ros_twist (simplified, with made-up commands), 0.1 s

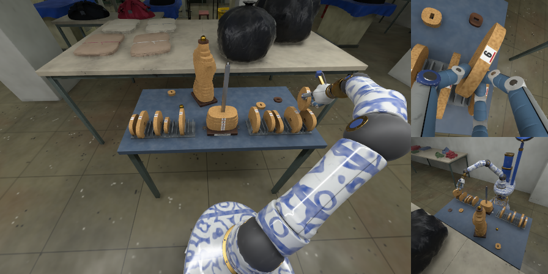R 607 -455 188, 69 -14 -71, -24 -97 -4, 10, tips 0 -22 147, 2 6 145, -8 6 143. Base. Head -7 49. Camera 18 141 644, 66 -8 -75, -12 -99 0

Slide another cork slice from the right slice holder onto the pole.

twist: {linear: {x: 0.184, y: 0.135, z: 0.039}, angular: {x: 0.03, y: -0.73, z: -0.69}}
gripper: {position: 0.000}
thumb: {thumb_x: 0.000, thumb_y: 0.000, thumb_z: 0.000}
index: {index_x: 0.000, index_y: 0.000, index_z: 0.000}
middle: {middle_x: 0.000, middle_y: 0.000, middle_z: 0.000}
cmd_vel: {linear: {x: 0.000, y: 0.000}, angular: {z: 0.00}}
head: {pan: 0.00, tilt: 0.00}
